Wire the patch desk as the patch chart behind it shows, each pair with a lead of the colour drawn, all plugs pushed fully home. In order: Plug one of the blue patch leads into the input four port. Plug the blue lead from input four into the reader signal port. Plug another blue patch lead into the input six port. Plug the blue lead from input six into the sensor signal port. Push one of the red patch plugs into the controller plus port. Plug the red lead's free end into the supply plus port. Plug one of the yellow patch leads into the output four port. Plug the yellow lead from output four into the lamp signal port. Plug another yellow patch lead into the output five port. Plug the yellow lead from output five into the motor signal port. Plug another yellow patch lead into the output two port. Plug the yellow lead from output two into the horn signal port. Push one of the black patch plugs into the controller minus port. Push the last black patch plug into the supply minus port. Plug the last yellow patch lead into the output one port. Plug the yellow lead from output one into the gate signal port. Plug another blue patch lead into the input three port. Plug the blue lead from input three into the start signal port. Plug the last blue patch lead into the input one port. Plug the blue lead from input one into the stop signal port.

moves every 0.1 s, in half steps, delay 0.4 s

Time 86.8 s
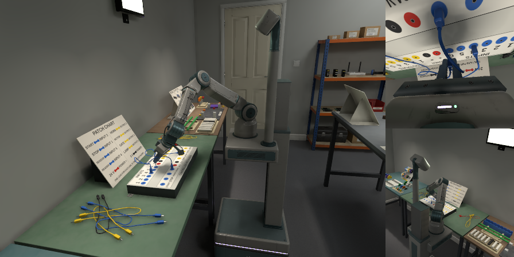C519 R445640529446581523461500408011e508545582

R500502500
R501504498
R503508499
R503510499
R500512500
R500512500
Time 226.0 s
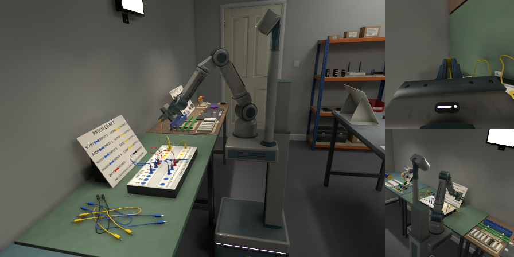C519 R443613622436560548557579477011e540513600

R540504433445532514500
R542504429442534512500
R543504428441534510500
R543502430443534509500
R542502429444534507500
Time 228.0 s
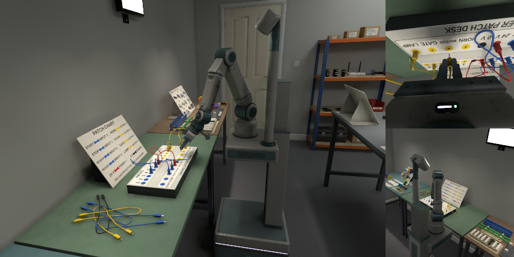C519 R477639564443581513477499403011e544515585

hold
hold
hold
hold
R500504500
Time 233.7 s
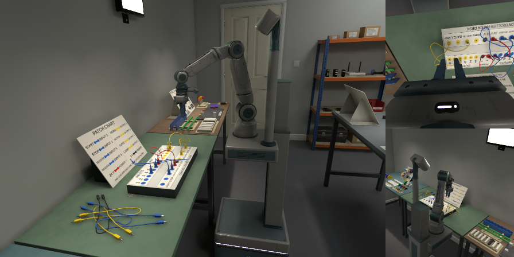C519 R482597587500600500477500403021e560506609

B496500525
B495500531
B495500538
R501500498 B494500544
B493500550
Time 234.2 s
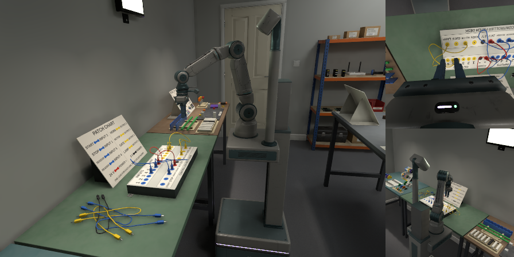C519 R484597582500600500481500402021e561506608

B491500555
B490500560
B490499565
B490499570
R500500500500498500500 B489499574
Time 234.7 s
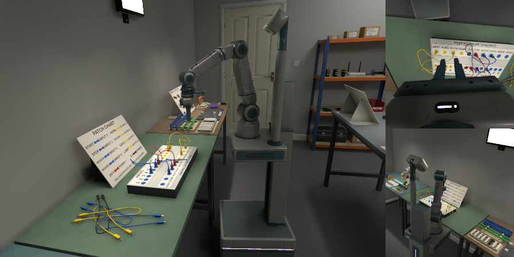C519 R494597563500600500498500400021e565506601

B488499578
B488499581
R501500498 B488499583
B487499585
B487499586
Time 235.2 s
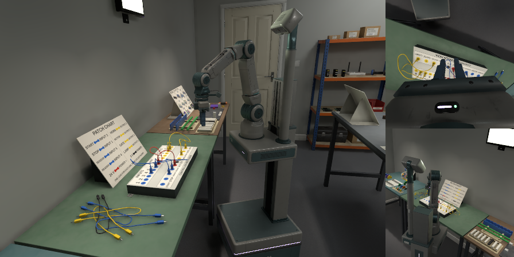C519 R515597538500600500525500403021e574506593

B487499587
B487499586
B487499586
B487499585
B488499583
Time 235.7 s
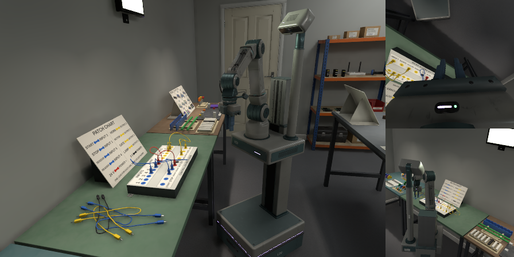C519 R548597515500600500554500416021e587506587

B488499580
B488499577
R499500502 B489499574
B490499570
B490499564
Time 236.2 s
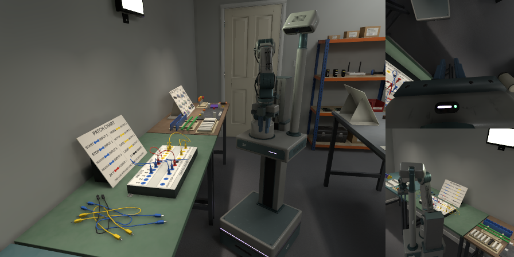C519 R586597505500600500577500436021e601506585

B491499559
B492499554
R498500499 B493499548
B493499542
B494499535
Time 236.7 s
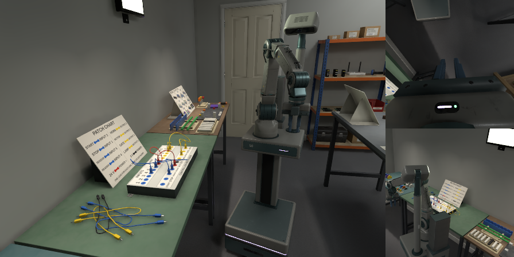C519 R618597506500600500591500457021e612506587

B496499529
R498500499 B497499522
B498499516
R497500501500502500500 B499499509
hold
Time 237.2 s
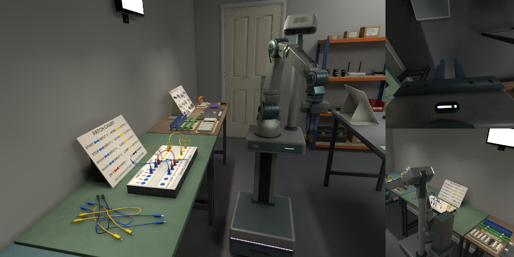C519 R637597510500600500596500472021e619506589

R498500499 B504499500
B511499499
B517499500
B522499502
B528500504
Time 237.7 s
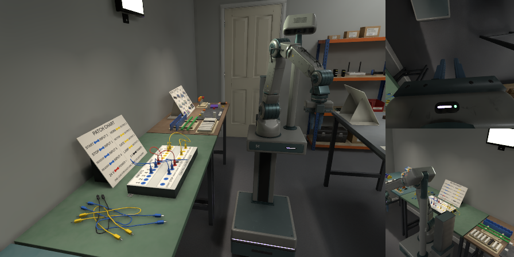C519 R640597511500600500597500474021e620506590

B533500505
B538500505
B543500504
B548500504
B553500504
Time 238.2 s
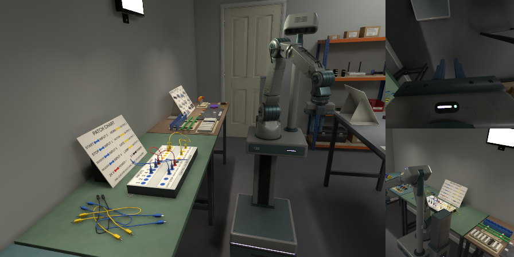C519 R635597498500600500596500473021e616506577

B557500504
B560501504
B563501503
B566501502
B569501501
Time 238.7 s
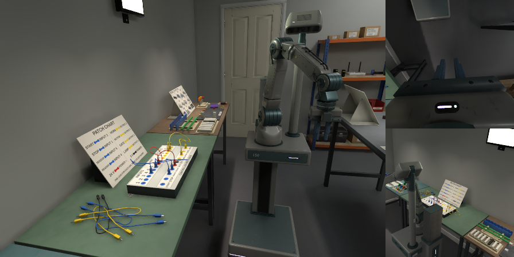C519 R629597475500600500596500473021e611506557

B571501501
B573501500
B574501499
B574500499
B575500498
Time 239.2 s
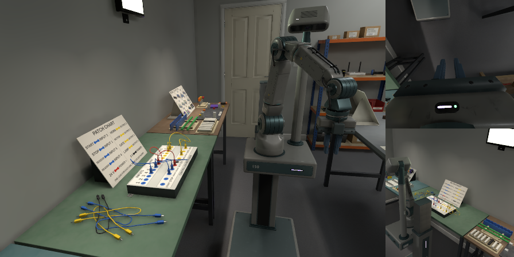C519 R620597437500600500597500474021e600506516

B575500499
B574500500
B572500500
B571500500
B569500500
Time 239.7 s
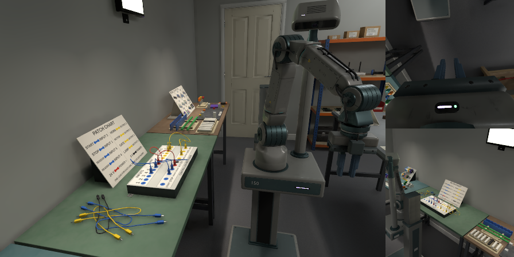C519 R609597398500600500597500474021e589506477

B566500500
B563500500
B560500500
B557500500
B552500500
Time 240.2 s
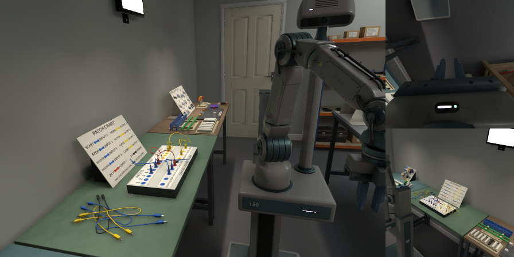C519 R600597361500600500597500474021e580506440

B548500500
B543500500
B538500500
B533500500
B528500500
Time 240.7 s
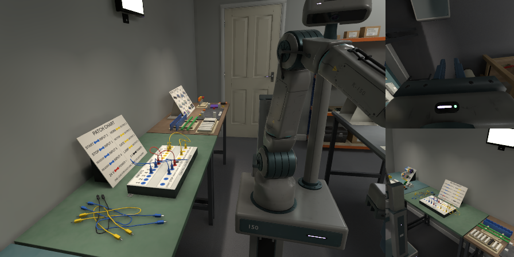C519 R592597333500600500597500474021e572506412

B522500500
B517500500
B511500500
hold
B501500497
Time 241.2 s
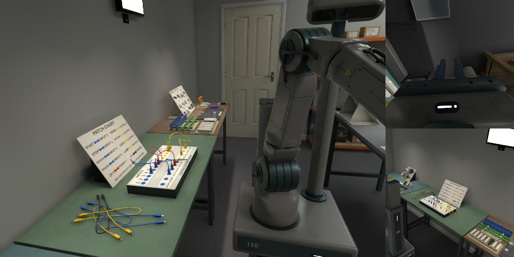C519 R587597316500600500597500474021e568506395

B501500491
B502500483
B502500476
B503500470
B504500464
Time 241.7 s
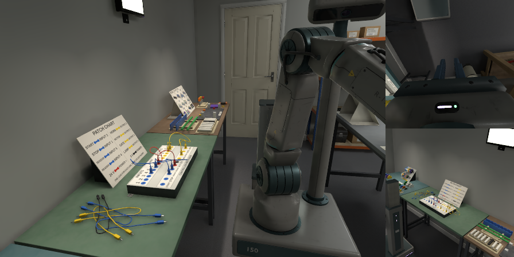C519 R586597314500600500596500473021e567506392

R498500499 B505500458
B506500452
R497500501 B507500447
R498500499 B507500442
R498500499 B508500437
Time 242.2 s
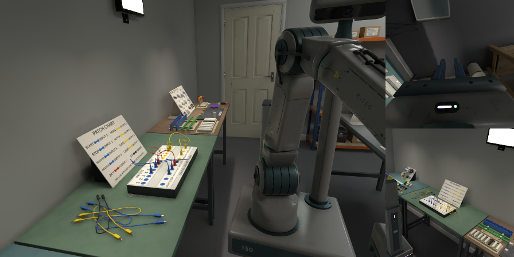C519 R572597310500600500593500462021e562506391

B508500432
B509500428
B509500424
B509500420
B510499417
